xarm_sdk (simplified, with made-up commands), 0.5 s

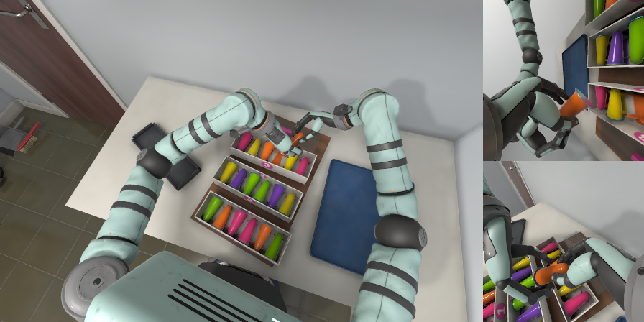R 598 -58 201, -62 48 -62, 77 53 -36, 17, tips 13 24 104, 17 54 105, 3 54 106. L 573 -40 189, 49 -35 -80, 58 81 0, 37, tips 12 -15 104, 18 -64 106, 3 -64 106. Base. Camera 237 -29 760, 39 17 -91, 31 -95 -5
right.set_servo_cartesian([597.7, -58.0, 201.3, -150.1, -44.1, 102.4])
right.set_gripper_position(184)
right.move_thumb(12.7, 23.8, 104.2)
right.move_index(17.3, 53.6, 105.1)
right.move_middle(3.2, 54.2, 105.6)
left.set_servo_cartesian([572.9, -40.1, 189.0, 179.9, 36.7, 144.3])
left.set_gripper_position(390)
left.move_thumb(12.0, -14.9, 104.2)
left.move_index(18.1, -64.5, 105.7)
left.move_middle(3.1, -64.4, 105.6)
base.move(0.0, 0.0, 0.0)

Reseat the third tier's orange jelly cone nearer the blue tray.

right.set_servo_cartesian([597.6, -57.9, 201.5, -150.1, -44.1, 102.4])
right.set_gripper_position(27)
right.move_thumb(13.7, 31.5, 102.2)
right.move_index(17.9, 50.2, 103.6)
right.move_middle(3.5, 50.1, 104.4)
left.set_servo_cartesian([554.9, -28.0, 216.4, 179.9, 36.7, 144.3])
left.set_gripper_position(398)
left.move_thumb(12.2, -14.8, 104.2)
left.move_index(18.1, -64.8, 105.6)
left.move_middle(3.2, -64.8, 105.6)
base.move(0.1, -0.1, 0.0)
